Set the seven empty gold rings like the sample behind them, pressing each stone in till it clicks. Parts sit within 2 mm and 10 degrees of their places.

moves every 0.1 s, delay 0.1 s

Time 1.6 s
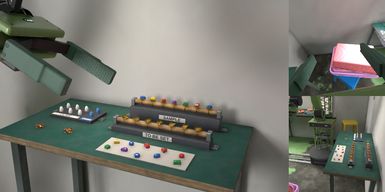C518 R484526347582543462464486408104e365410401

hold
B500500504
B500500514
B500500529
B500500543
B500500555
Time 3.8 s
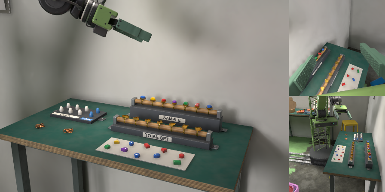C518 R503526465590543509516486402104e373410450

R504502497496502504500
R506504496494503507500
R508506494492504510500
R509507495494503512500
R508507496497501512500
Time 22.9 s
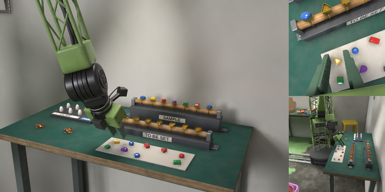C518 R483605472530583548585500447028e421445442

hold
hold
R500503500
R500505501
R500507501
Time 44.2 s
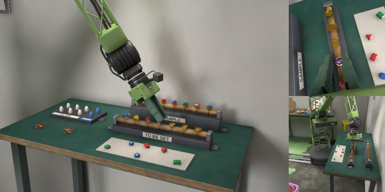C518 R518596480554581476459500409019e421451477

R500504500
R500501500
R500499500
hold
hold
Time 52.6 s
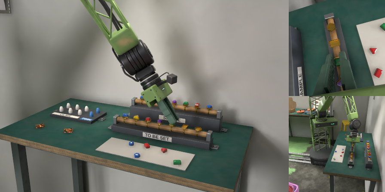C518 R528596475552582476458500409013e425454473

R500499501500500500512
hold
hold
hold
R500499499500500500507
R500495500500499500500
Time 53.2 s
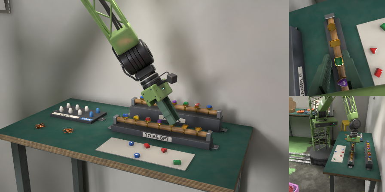C518 R528596476552582476458500409025e425454473

R499490500501497501500
R496487498502492503500
R492488495503488504500
R488493494503485505500
R485497492503484505500
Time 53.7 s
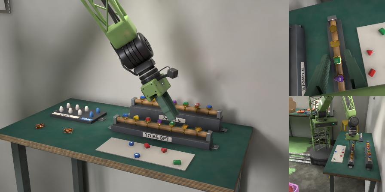C518 R526591475551584483468501405032e421449469

R483501490503484503500
R482504489503483501500
R481507489503482501500
R481510489502482500500
R481514490502482499500
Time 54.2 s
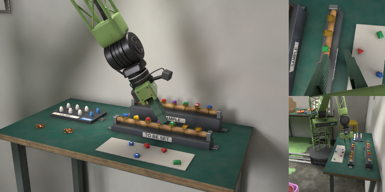C518 R518592469549587503498504400032e418444458

R481516491502482497500
R483517492501483495500
R486518493499484494500
R490518494498487493500
R494515497498490494500
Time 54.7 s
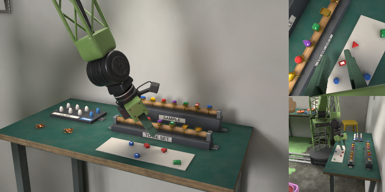C518 R509600465551584520530505405032e421445449

R498511499498493496500
R499508501499496498500
hold
R500501500
hold
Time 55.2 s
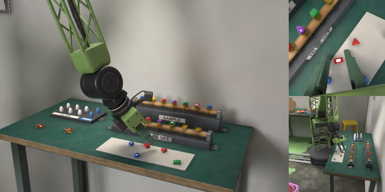C518 R507605464554581524540500408032e424449447

hold
hold
R501502501
R501505501
R501507501
R500506500
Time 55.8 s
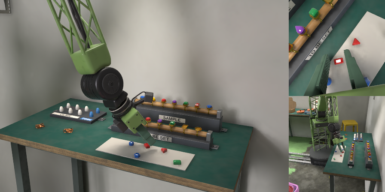C518 R507606464554581524540500408032e425450447

R500504500
hold
R500501500
R500501500500500499468
hold
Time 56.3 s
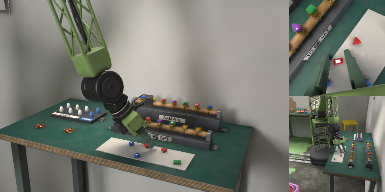C518 R507608464554581524540500408032e426451447

R499500500500500500500
hold
R500500500
hold
R500499500
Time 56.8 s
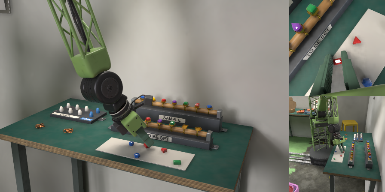C518 R507608464555580524540500408020e426451447

R500494500500501501500
R501488500501503502500
R505483501502507504500
R510480502502511506500
R514481503501513506500
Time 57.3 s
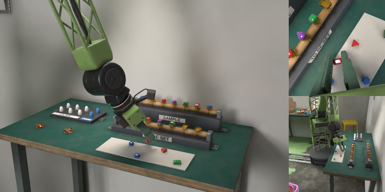C518 R509602464553582522533503406019e423448448

R517485504500513505500
R520488504499513504500
R522487505499515503500
R524486506498517502500
R525487506498518501500
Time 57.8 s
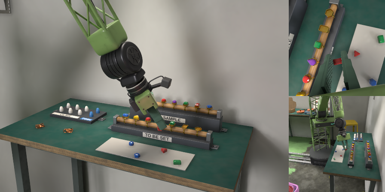C518 R519595467550586508507505400019e421446454

R525488506498518500500
R526491504497518498500
R525494505497517496500
R524498506497517495500
R522500505497516494500
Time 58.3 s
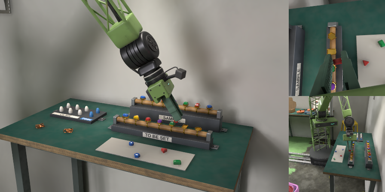C518 R532590470551585488475501403019e423450463

R516505504497513494500
R508508501498509496500
R503506501499505498500
R500505500499502499500
hold
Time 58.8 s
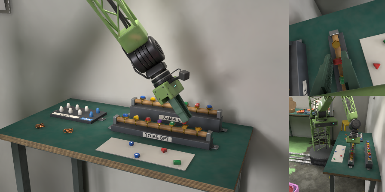C518 R537593471554580475458500409019e427456470

hold
R500500499
R501503499
R501505499
R501506499
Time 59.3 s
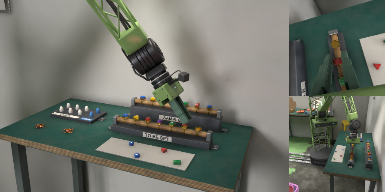C518 R537594471554580475458500409019e428457470

R500505500
R500505500
R500506500
R500509500
R500511500
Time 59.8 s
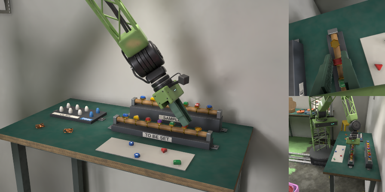C518 R537596471555580475458500409019e429458471

R500511500
R500512500
hold
hold
R500508500
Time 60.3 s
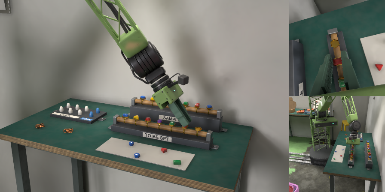C518 R537596471555579475458500409019e429458471

R500504500
R500501500
R500499500
hold
hold
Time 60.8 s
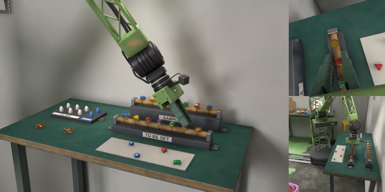C518 R537596471554580475458500409020e429458471

R500499500501500500512
hold
hold
hold
R500499500500501500496
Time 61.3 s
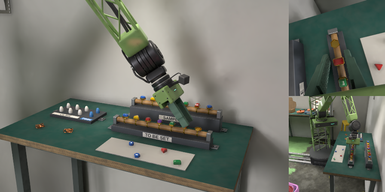C518 R537596471554580475458500409032e428458470

R499494500
R497489499500503499500
R489486492501508499500
R480489485502512499500
R473495480502515500500
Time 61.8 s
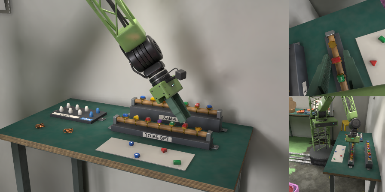C518 R534591469553580472451502413028e426455470

R469501478501517501500
R467507477501518502500
R466510476501518502500
R467511477500518501500
R467511478499518501500
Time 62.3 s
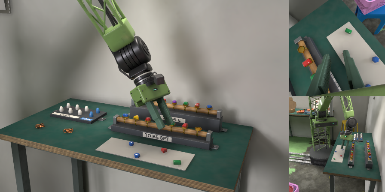C518 R517593456541582459426503432028e422450468

R466511478499518501500
R467512478499517501500
R470514480498516501500
R474517483498515502500
R484516489498512501500
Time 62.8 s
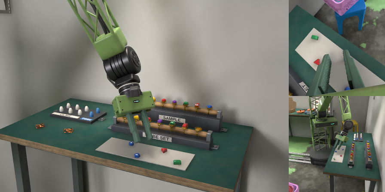C518 R501600445525581447409501458028e423450467

R492513494499508500500
R497509498
R500505500500502501500
hold
R500502500500500500500
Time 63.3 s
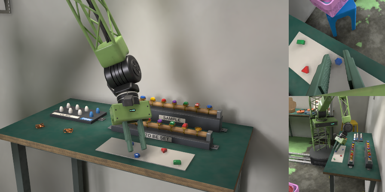C518 R498605443519580444405500468028e427455467

hold
R500500500
hold
R501502500
R501506500
R501508500
